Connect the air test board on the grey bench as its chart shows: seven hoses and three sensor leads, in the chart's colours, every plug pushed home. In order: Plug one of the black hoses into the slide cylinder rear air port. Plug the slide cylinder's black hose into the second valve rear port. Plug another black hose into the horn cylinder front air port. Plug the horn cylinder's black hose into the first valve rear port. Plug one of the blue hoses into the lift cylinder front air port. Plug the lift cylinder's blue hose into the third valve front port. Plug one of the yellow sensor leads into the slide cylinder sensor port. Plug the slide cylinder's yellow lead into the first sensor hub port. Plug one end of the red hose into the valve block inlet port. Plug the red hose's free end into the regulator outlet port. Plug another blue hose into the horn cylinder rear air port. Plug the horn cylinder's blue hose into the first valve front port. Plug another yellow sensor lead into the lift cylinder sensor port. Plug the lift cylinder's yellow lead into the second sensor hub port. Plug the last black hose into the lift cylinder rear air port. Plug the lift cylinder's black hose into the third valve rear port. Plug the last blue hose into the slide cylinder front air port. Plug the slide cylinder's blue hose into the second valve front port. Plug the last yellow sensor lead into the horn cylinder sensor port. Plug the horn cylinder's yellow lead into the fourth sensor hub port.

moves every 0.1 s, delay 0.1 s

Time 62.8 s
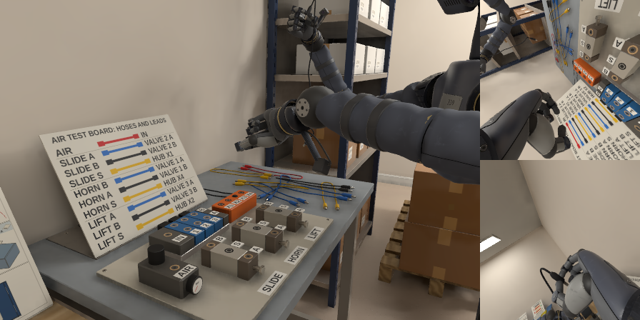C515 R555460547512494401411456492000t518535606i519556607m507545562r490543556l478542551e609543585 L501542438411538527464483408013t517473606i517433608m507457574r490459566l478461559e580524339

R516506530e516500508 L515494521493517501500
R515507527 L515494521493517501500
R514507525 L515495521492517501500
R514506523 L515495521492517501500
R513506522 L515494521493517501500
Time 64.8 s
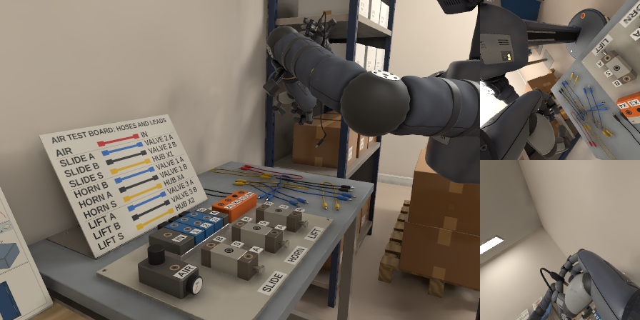C515 R568465569513494401411456491000t518535606i519556607m507545562r490543556l478542551e621544590 L532532481472560575412453505013t517473606i517433608m507457574r490459566l478461559e549513379

hold
hold
hold
hold
hold
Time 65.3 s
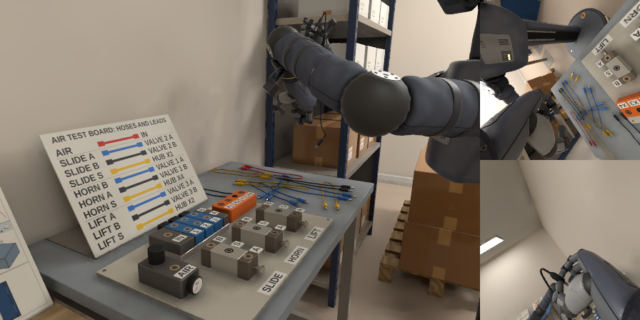C515 R568465569513494401411456491000t517536606i519556607m507545562r490543556l478542551e621544590 L532532480472560575412453505013t517473606i517433608m507457574r490459566l478461559e549513379

hold
hold
hold
hold
hold
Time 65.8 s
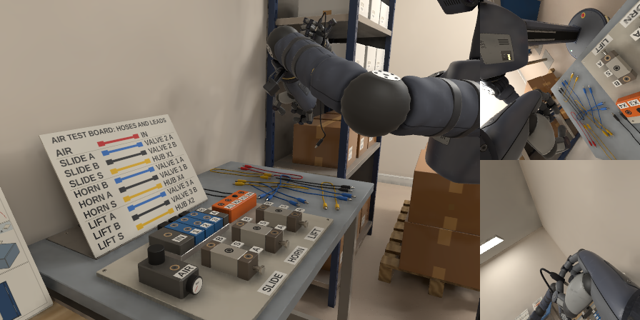C515 R568465569513494401411456491000t517536606i519556607m507545562r490543556l478542551e621544590 L532532480472560575412453505013t517473606i517433608m507457574r490459566l478461559e549513379

hold
R500499499e507498503
R501499498e517492509
Re523489511
R501500500e523488510
R499501501e516490507
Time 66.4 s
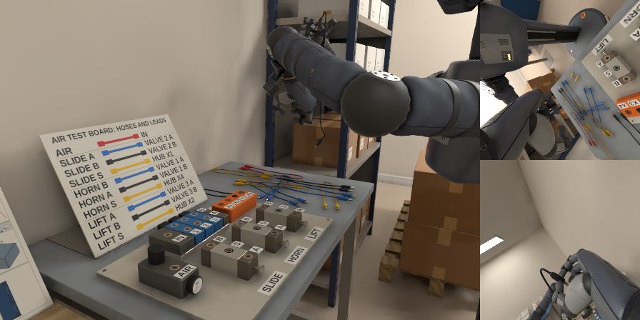C515 R568465569513494401411456491000t517536606i519556607m507545562r490543556l478542551e627542593 L532532480472560575412453505013t517473606i517433608m507457574r490459566l478461559e549513379

hold
hold
hold
hold
R501499500
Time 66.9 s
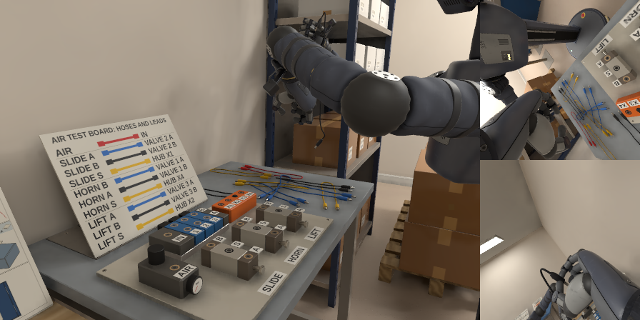C515 R568465569513494401411456491000t517536606i519556607m507545562r490543556l478542551e631539595 L532532480472560575412453505013t517473606i517433608m507457574r490459566l478461559e549513379

hold
R504507502e502508498
R510520505e503522494
R513531507e502532490
R512536507e498535486
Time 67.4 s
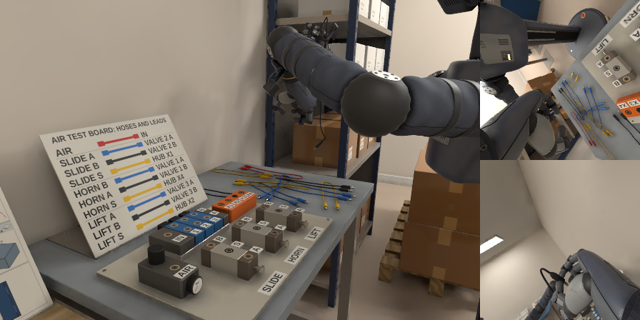C515 R571471570513494401411456491000t517536606i519556607m507545562r490543556l478542551e632543594 L532532480472560575412453505013t517473606i517433608m507457574r490459566l478461559e549513379

R507537505e497532485
R502535501e501526487
R498533497 L498499505
R495532492500500500500 L497496516500500499500
R487527483500501500500 L495493528
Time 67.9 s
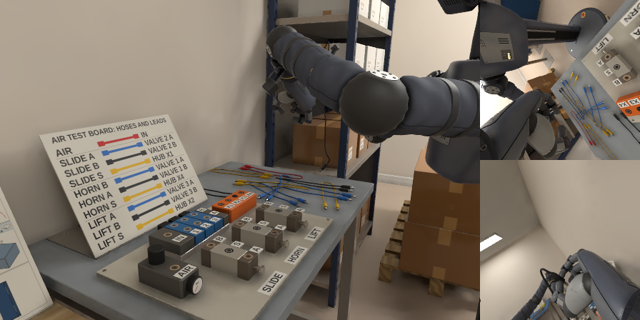C515 R572491571512493401411456492000t517536606i519556607m507545562r490543556l478542551e633560586 L531531482472560575412453505013t517473606i517433608m507457574r490459566l478461559e549513380

R475517471500502500500 L492491537500500499500
R468511462501503500500 L491490540500500499500e493489541
R467510458501503500500 L491489539500500499500e496487541
R468512458500503500500 L493490535501500499500e498490537
R469515460500503500500 L495492529
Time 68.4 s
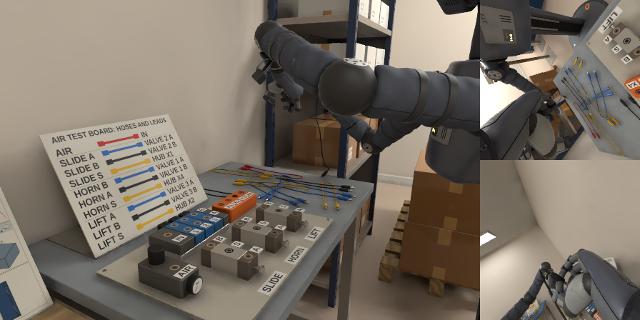C515 R557500553508494401410456495000t517536606i519556607m507545562r490543556l478542551e628569579 L527526503474561575410456505013t517473606i517433608m507457574r490459566l478461559e545508400

R469520461500504500500 L497495519500500500500
R470524462500504500500 L498498507
R472528463500504500500
R474532465500504500500
R476535468500503499500
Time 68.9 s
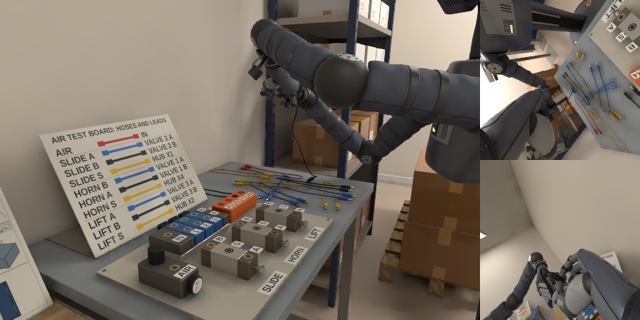C515 R541513532502494400410456501000t517536606i519556607m507545562r490543556l478542551e622577568 L526524509475561575410456506013t517473606i517433608m507457574r490459566l478461559e546506410

R477538470500503499500e498515479 L501500501
R479535473500503500500
R482530478500503500500
R488520484
hold
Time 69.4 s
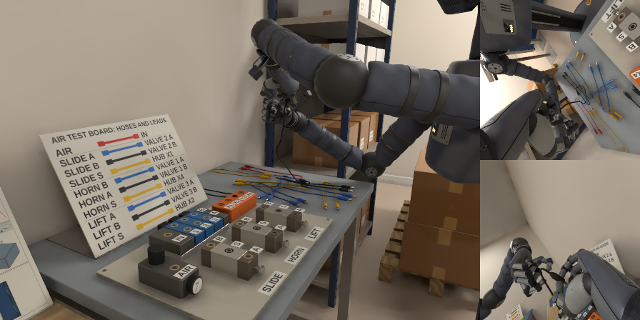C515 R529531518498493400410456505000t517536606i519556607m507545562r490543556l478542551e620585556 L526524510474561575410456505013t517473606i517433608m507457574r490459566l478461559e546506410

R500501499
hold
hold
hold
hold
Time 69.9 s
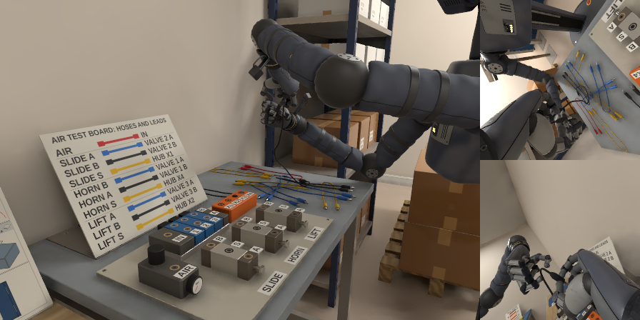C515 R528532517497494400410456505000t517536606i519556607m507545562r490543556l478542551e620586555 L526524510474561575410456505013t517473606i517433608m507457574r490459566l478461559e546506410

R505488508
R511475516
R515467522
R518462525
R518460526
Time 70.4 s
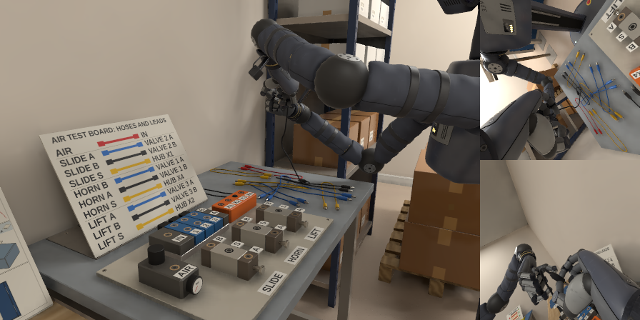C515 R533521524497494400410456505000t517536606i519556607m507545562r490543556l478542551e620583560 L526524510474561575410456505013t517473606i517433608m507457574r490459566l478461559e546506410

R518460526
R518460526
R518460526
R518462527e503477523
R519464528
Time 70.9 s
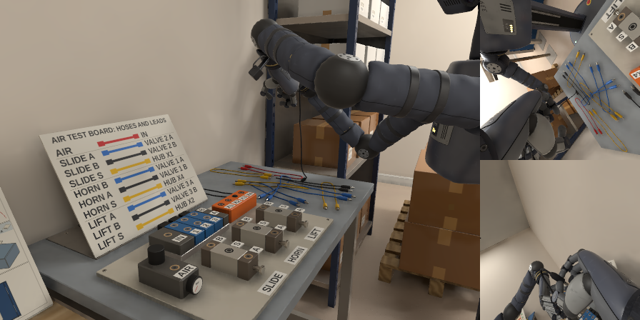C515 R543499539497494400410456505000t517536606i519556607m507545562r490543556l478542551e621572573 L526524510474561575410456505013t517473606i517433608m507457574r490459566l478461559e546506410

R521470529
R522476530
R522483531
R522490531
R522495530
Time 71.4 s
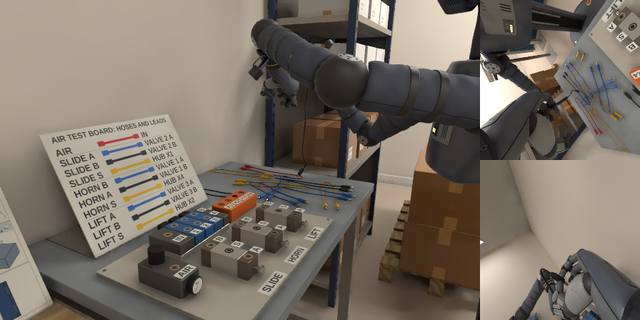C515 R555485556497494400410456506000t517536606i519556607m507545562r490543556l478542551e625562583 L526524510474561575410456505013t517473606i517433608m507457574r490459566l478461559e546506410

R522497529
R522498528
R521499528
R519499526
R516499522
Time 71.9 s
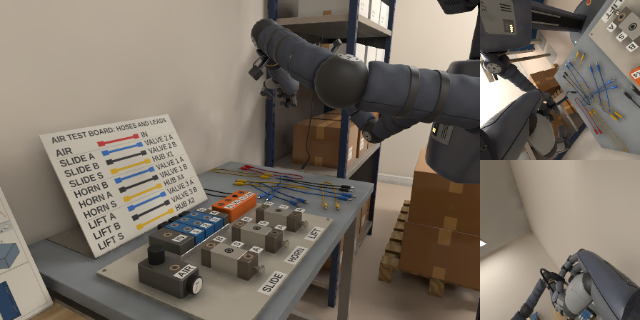C515 R567484572497493400410456506000t517536606i519556607m507545562r490543556l478542551e631560586 L526524510474561575410456505013t517473606i517433608m507457574r490459566l478461559e546506410

R509499513
hold
hold
R500500499
hold
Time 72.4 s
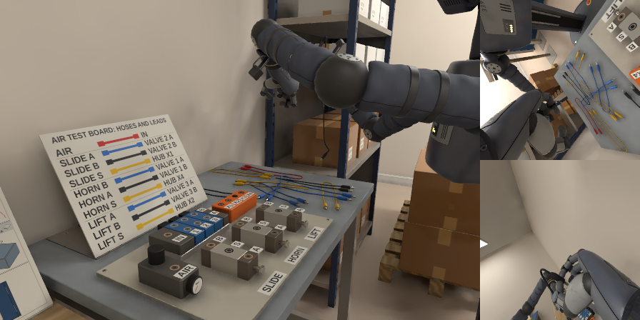C515 R571484577497494400410456505000t517536606i519556607m507545562r490543556l478542551e633558587 L526524510474561575410456505013t517473606i517433608m507457574r490459566l478461559e546506410

hold
hold
hold
hold
hold
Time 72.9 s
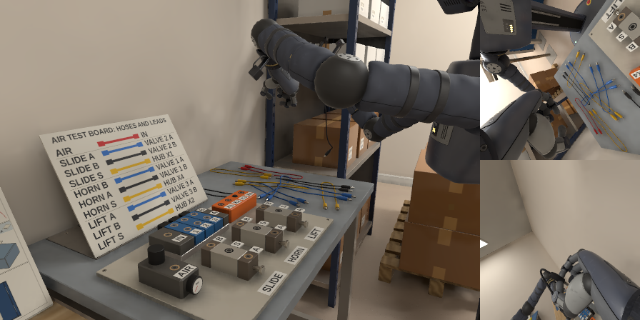C515 R571484577497494400410456505000t517536606i519556607m507545562r490543556l478542551e633558587 L526524510474561575410456505013t517473606i517433608m507457574r490459566l478461559e546506410

hold
hold
hold
hold
hold
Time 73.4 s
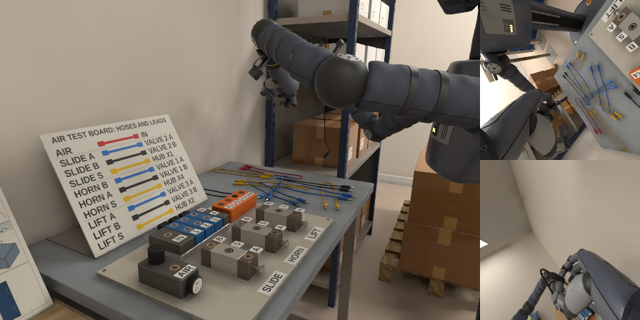C515 R571484577497494400410456505000t517536606i519556607m507545562r490543556l478542551e633558587 L526524510474561575410456505013t517473606i517433608m507457574r490459566l478461559e546506410

hold
hold
hold
hold
hold
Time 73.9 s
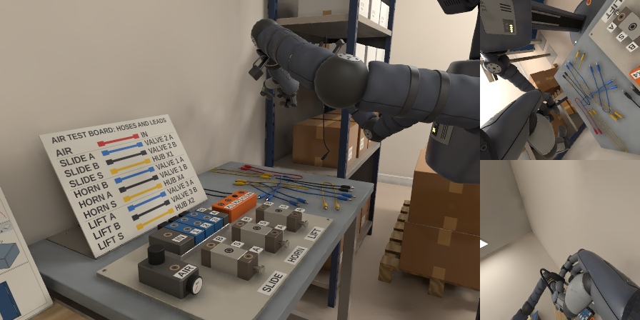C515 R571484577497494400410456505000t517536606i519556607m507545562r490543556l478542551e633558587 L526524510474561575410456505013t517473606i517433608m507457574r490459566l478461559e546506410

hold
hold
hold
hold
hold
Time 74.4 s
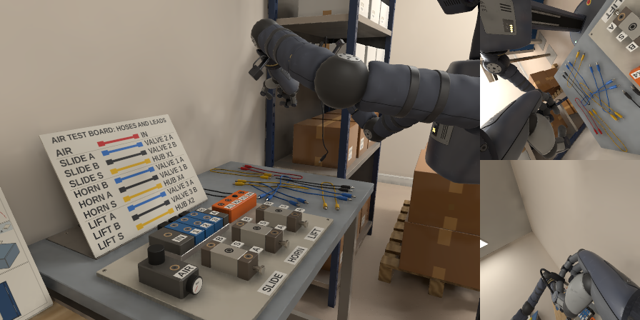C515 R571484577497494400410456505000t517536606i519556607m507545562r490543556l478542551e633558587 L526524510474561575410456505013t517473606i517433608m507457574r490459566l478461559e546506410

hold
hold
hold
hold
hold
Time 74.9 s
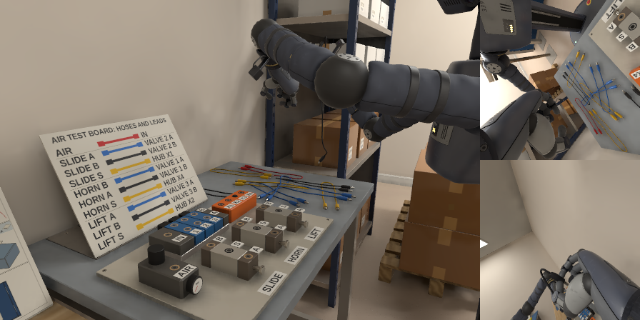C515 R571484577497494400410456505000t517536606i519556607m507545562r490543556l478542551e633558587 L526524510474561575410456505013t517473606i517433608m507457574r490459566l478461559e546506410

hold
hold
hold
hold
hold
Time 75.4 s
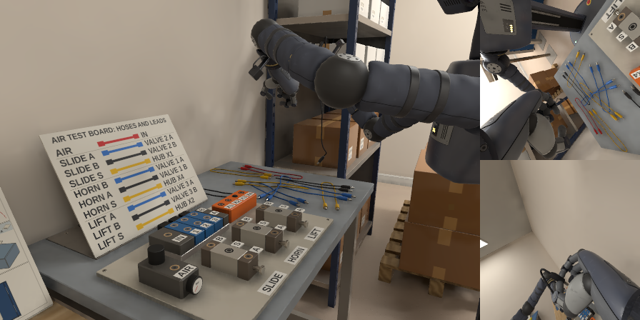C515 R571484577497494400410456505000t517536606i519556607m507545562r490543556l478542551e633558587 L526524510474561575410456505013t517473606i517433608m507457574r490459566l478461559e546506410

hold
hold
hold
hold
hold
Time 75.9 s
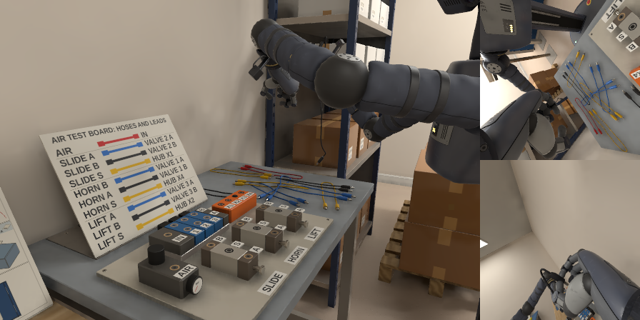C515 R571484577497494400410456505000t517536606i519556607m507545562r490543556l478542551e633558587 L526524510474561575410456505013t517473606i517433608m507457574r490459566l478461559e546506410

hold
hold
hold
hold
hold
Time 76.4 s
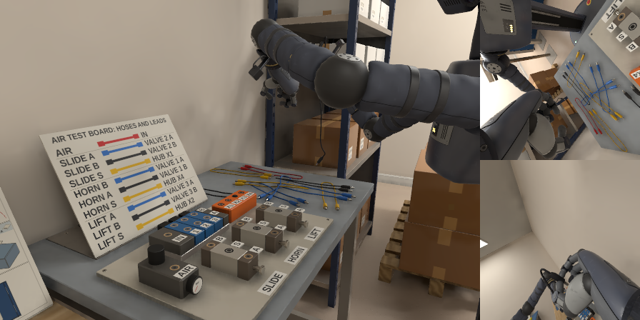C515 R571484577497494400410456505000t517536606i519556607m507545562r490543556l478542551e633558587 L526524510474561575410456505013t517473606i517433608m507457574r490459566l478461559e546506410

Rt504518491
hold
hold
hold
hold
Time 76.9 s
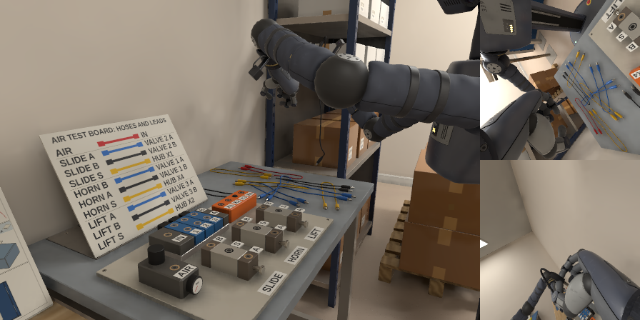C515 R571484577497494400410456505000t518535606i519556607m507545562r490543556l478542551e633558587 L526524510474561575410456505013t517473606i517433608m507457574r490459566l478461559e546506410

hold
hold
hold
hold
hold
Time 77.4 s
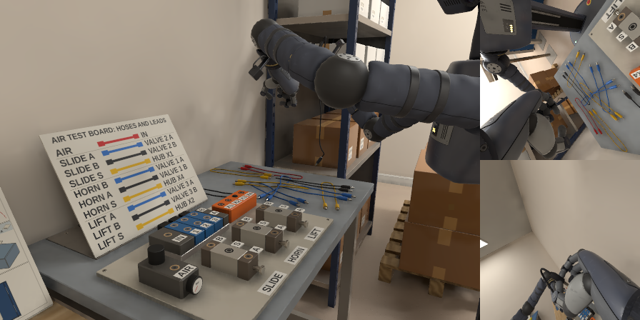C515 R571484577497494400410456505000t518535606i519556607m507545562r490543556l478542551e633558587 L526524510474561575410456505013t517473606i517433608m507457574r490459566l478461559e546506410

hold
hold
hold
hold
hold
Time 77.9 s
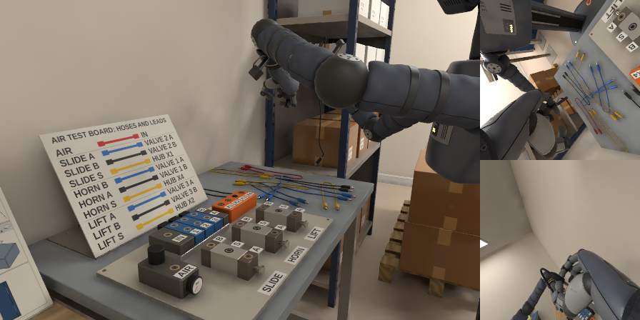C515 R571484577497494400410456505000t518535606i519556607m507545562r490543556l478542551e633558587 L526524510474561575410456505013t517473606i517433608m507457574r490459566l478461559e546506410

hold
hold
hold
Re504498502
R501500499e511495505
R503500500501500501500e520490509
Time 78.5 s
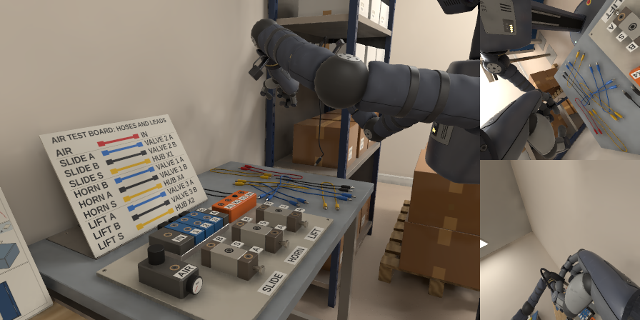C515 R571484577497494400410456505000t518535606i519556607m507545562r490543556l478542551e634558588 L526524510474561575410456505013t517473606i517433608m507457574r490459566l478461559e546506410

Re529484512
R501499500e532479513
R498500499499500499500e527479511
R497500499e516486506
Re506494502
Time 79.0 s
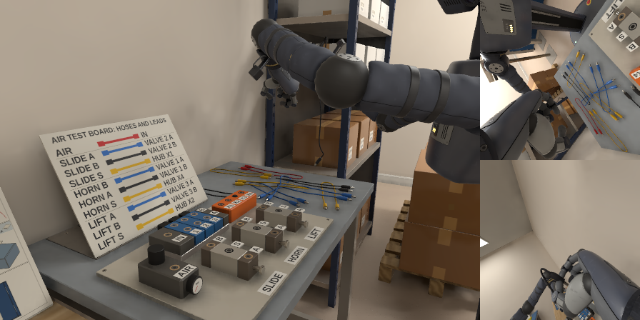C515 R571484577497494400410456505000t518535606i519556607m507545562r490543556l478542551e648549593 L526524510474561575410456505013t517473606i517433608m507457574r490459566l478461559e546506410

hold
hold
hold
R502511494e497517493
R503522489e492532486
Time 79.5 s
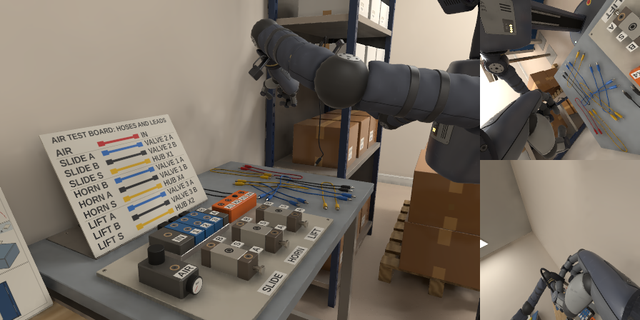C515 R571484576497494400410456505000t518535606i519556607m507545562r490543556l478542551e649548594 L526524510474561575410456505013t517473606i517433608m507457574r490459566l478461559e546506410

R501527492e491533484
R499527496e491528484
R497526495e490525484
R493524491e493520486
R486521481 L500500499
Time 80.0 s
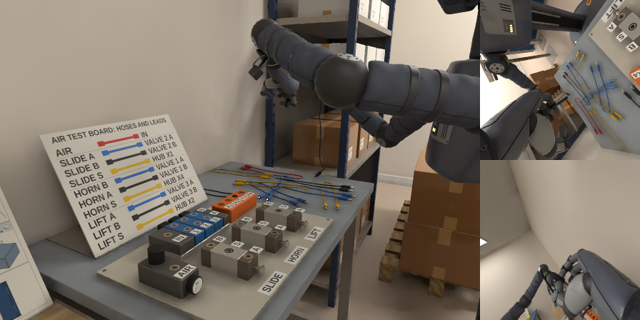C515 R570499572497493400410456506000t518535606i519556607m507545562r490543556l478542551e645564585 L526524510474561575410456505013t517473606i517433608m507457574r490459566l478461559e546506410

R479517471
R473512464
R469509460
R469510459
R470513459
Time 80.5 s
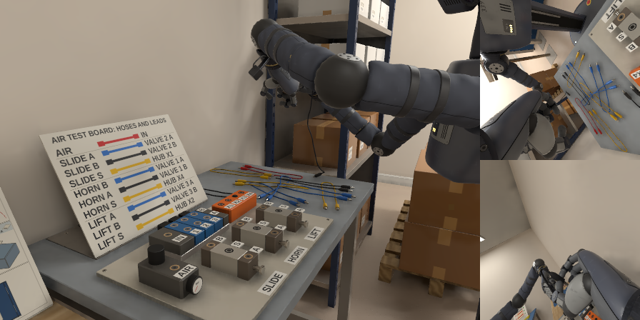C515 R557507554498494400410456505000t518535606i519556607m507545562r490543556l478542551e638571579 L526524509474561575410456505013t517473606i517433608m507457574r490459566l478461559e546506409

R470516459e485509488
R470520460
R471523462
R472526463
R473529465
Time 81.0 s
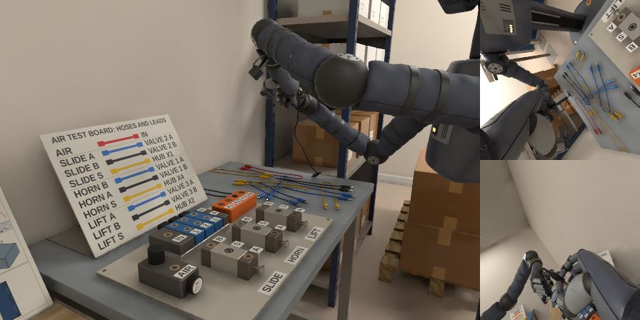C515 R540518533498493400410456505000t518535606i519556607m507545562r490543556l478542551e628577571 L526524509474561575410456505013t517473606i517433608m507457574r490459566l478461559e546506409

R475531467
R479527471
R484521477
R492511488
R498503497
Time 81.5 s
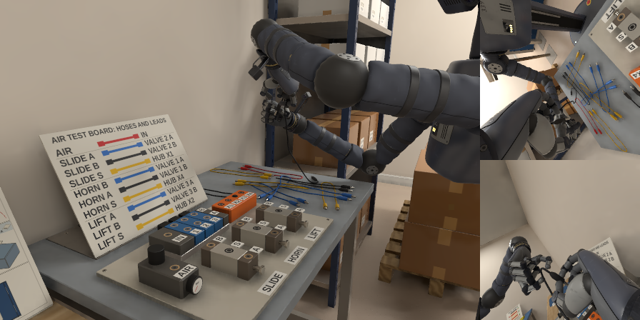C515 R528532517498493400410456505000t518535606i519556607m507545562r490543556l478542551e621584559 L526524509474561575410456505013t517473606i517433608m507457574r490459566l478461559e546506409

R500500500
hold
L501501501
L505505507498499500500
L510510515496498501500
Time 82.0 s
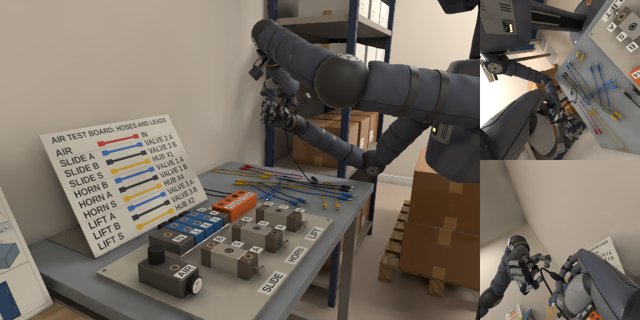C515 R528532517497494400410456505000t518535606i519556607m507545562r490543556l478542551e621584558 L526525510474562574410456505013t517473606i517433608m507457574r490459566l478461559e546506410

L511511521496498502500
L510509524497498501500
L506506521
Rt502521487i504482488 L502502516e503496515
L500501508
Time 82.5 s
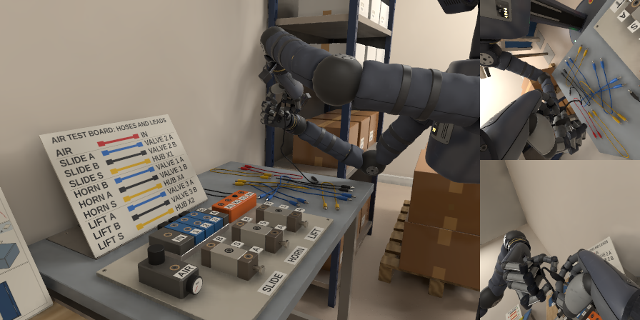C515 R528532517497493400410456505000t518536606i519556607m507545562r490543556l478542551e621584558 L531530521471565570411455505013t517473606i518434607m507457574r490459566l478461559e546506419

hold
hold
hold
Li499499500
hold
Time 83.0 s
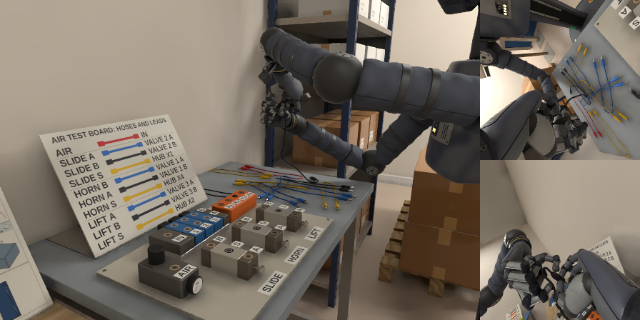C515 R528532517498494400410456505000t516537605i519556608m507545562r490543556l478542551e621584559 L531530522471565570411455505013t517473606i518434607m507457574r490459566l478461559e547505421

Li499499501
hold
hold
Lm499500500
hold
